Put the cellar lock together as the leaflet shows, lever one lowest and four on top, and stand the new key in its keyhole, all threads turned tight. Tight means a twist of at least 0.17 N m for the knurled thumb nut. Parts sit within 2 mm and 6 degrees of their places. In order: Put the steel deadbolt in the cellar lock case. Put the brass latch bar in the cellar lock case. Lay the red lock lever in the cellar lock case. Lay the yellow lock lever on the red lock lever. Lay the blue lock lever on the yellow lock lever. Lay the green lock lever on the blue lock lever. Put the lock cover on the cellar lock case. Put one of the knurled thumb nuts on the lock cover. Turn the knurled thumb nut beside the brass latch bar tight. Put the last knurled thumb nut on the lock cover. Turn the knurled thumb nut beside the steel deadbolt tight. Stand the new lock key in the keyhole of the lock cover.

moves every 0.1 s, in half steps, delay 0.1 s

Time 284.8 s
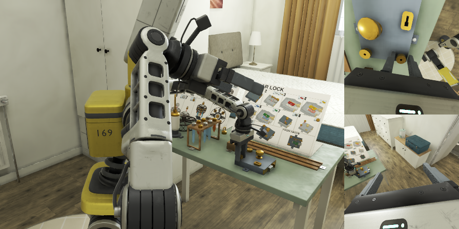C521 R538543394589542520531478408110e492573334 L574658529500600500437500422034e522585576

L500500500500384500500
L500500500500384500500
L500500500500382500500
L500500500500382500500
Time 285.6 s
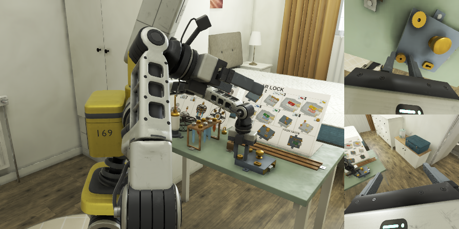C521 R538543394589542520531478408110e492573334 L575658529500600500590500456034e522587576

L500500500500392500480
L500500500500434500500
L502502499500476500500
hold
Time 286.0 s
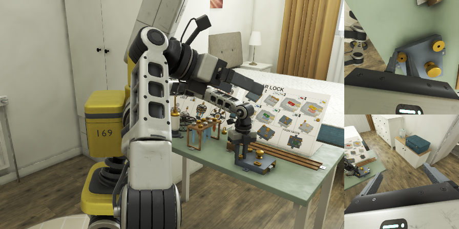C521 R538543394589542520531478408110e492573334 L574658529500600500596500527024e521589576

L502502499500510500500
L502502499500552500500
L502502499500594500500e503488501
L502502499500614500500
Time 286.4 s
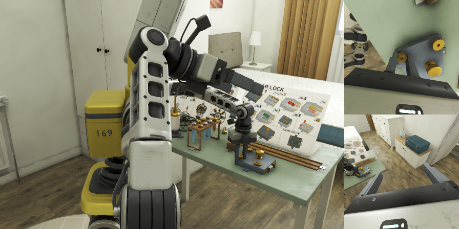C521 R538543394589542520531478408110e492573334 L574658529500600500599500513024e521589576

L503502501500620500500
L503502501500620500500
L504502499500620500500
L504502499499620498500
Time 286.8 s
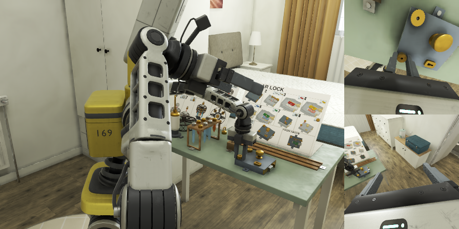C521 R538543394589542520531478408110e492573334 L574658530500600501574501433024e522587576

L506502498497618499500e503488501
L505502497499618498500
L505502497499620498500
L507502496499620498500
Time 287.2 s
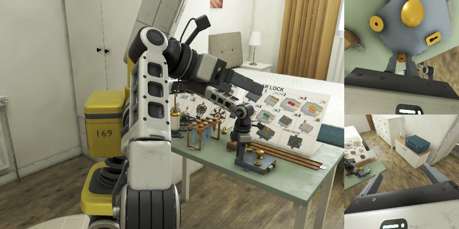C521 R538543394589542520531478408110e492573334 L574658530499600501494501400024e522586576

L506502494497620499500
L506502494497620499500
L506502494497620499500
L505502492497620499500e505492497
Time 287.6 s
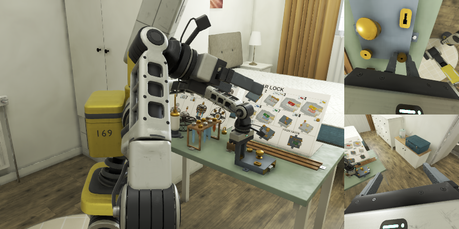C521 R538543394589542520531478408110e492573334 L574658530500600501418500442024e522585576

L505502492497620499500e507490496
L503502493497620499500e505492497
L502502492498620501500
L502502492498620501500
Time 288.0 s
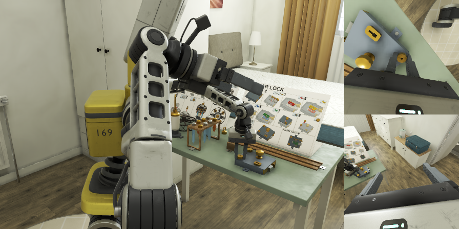C521 R538543394589542520531478408110e492573334 L574658530500600501404500528024e522583576

L500502493498620501500
L500502493498620501500
L500502493498620501500
L498502494498622501500
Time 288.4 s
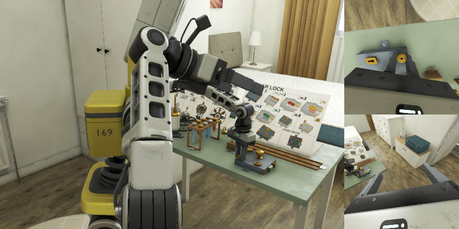C521 R538543394589542520531478408110e492573334 L575658530500600500462500592024e523583576

L499502496498614501500e505494497
L499502496500572500500
L499502496500528500500
hold
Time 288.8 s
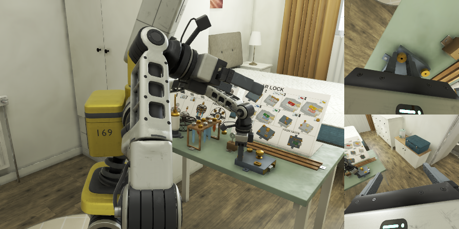C521 R538543394589542520531478408110e492573334 L575658530500600500534500594024e523582576

hold
L498502497500500500512
hold
L498502497498502501500
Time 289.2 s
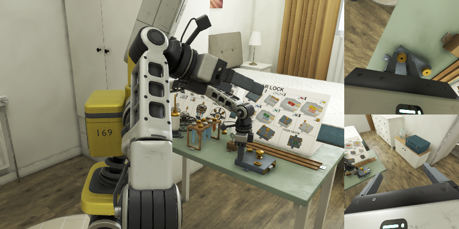C521 R538543394589542520531478408110e492573334 L575658530500600500536500593024e523582576

hold
L500502500500500500500
hold
hold
L500500500500450500497
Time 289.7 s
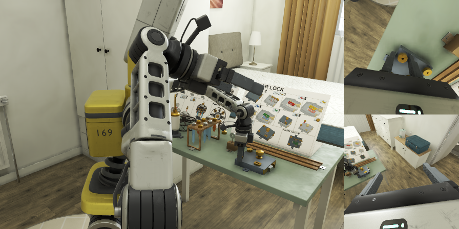C521 R538543394589542520531478408110e492573334 L574658529500600500537500593036e523582576

L500500500500400500500
L501502502500384500500
L501502502500392500480e500500500
L501502502500432500500
